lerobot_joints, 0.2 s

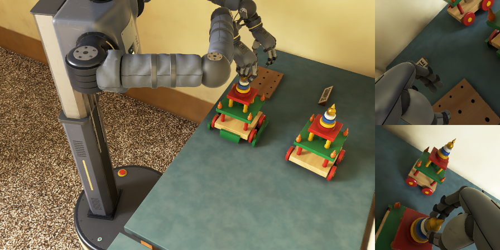R joints 88 -7 -94 87 57 -108 123, 490 102 256, 1 0 -100, 84 -54 1, 19, tips 14 28 124, 24 63 126, 6 62 125, -10 42 58, -22 41 52. L joints 51 67 -63 94 78 -44 -6, 559 350 153, 0 0 -100, -88 48 0, 40, tips 15 -19 124, 24 -74 125, 7 -74 125, -10 -40 66, -22 -39 59. Torso joints 784. Base. Camera 447 -990 1101, -10 69 -71, 99 15 0
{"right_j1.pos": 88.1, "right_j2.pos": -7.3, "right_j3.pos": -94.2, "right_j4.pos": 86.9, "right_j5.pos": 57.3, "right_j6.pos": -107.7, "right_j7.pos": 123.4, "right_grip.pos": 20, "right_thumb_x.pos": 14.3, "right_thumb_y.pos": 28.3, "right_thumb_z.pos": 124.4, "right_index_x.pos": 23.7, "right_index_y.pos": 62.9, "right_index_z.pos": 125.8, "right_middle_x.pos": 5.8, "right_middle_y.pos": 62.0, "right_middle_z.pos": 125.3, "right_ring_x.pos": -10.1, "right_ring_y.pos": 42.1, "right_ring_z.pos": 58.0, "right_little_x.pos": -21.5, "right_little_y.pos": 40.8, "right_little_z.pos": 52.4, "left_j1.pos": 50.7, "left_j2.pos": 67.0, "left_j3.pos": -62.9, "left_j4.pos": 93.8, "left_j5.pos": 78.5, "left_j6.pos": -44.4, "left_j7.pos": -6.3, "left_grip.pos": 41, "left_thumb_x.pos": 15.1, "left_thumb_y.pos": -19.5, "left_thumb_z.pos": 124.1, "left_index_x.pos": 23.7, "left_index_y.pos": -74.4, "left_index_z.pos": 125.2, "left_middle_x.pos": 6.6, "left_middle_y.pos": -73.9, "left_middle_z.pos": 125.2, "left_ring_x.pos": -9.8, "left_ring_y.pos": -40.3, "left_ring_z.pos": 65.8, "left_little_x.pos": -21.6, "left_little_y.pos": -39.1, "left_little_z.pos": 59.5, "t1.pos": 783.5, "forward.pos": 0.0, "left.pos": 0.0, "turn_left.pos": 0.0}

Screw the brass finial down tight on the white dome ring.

{"right_j1.pos": 88.0, "right_j2.pos": -7.4, "right_j3.pos": -94.2, "right_j4.pos": 86.4, "right_j5.pos": 57.5, "right_j6.pos": -107.7, "right_j7.pos": 123.0, "right_grip.pos": 4, "right_thumb_x.pos": 17.3, "right_thumb_y.pos": 33.3, "right_thumb_z.pos": 123.4, "right_index_x.pos": 23.0, "right_index_y.pos": 61.5, "right_index_z.pos": 125.4, "right_middle_x.pos": 5.8, "right_middle_y.pos": 60.7, "right_middle_z.pos": 125.0, "right_ring_x.pos": -10.2, "right_ring_y.pos": 42.0, "right_ring_z.pos": 59.1, "right_little_x.pos": -21.0, "right_little_y.pos": 40.4, "right_little_z.pos": 53.6, "left_j1.pos": 50.8, "left_j2.pos": 66.9, "left_j3.pos": -62.9, "left_j4.pos": 93.6, "left_j5.pos": 78.5, "left_j6.pos": -44.5, "left_j7.pos": -6.4, "left_grip.pos": 41, "left_thumb_x.pos": 15.2, "left_thumb_y.pos": -19.3, "left_thumb_z.pos": 124.1, "left_index_x.pos": 23.6, "left_index_y.pos": -74.4, "left_index_z.pos": 125.2, "left_middle_x.pos": 6.6, "left_middle_y.pos": -74.1, "left_middle_z.pos": 125.2, "left_ring_x.pos": -9.9, "left_ring_y.pos": -40.8, "left_ring_z.pos": 65.7, "left_little_x.pos": -20.6, "left_little_y.pos": -39.1, "left_little_z.pos": 59.1, "t1.pos": 783.5, "forward.pos": 0.0, "left.pos": 0.0, "turn_left.pos": 0.0}
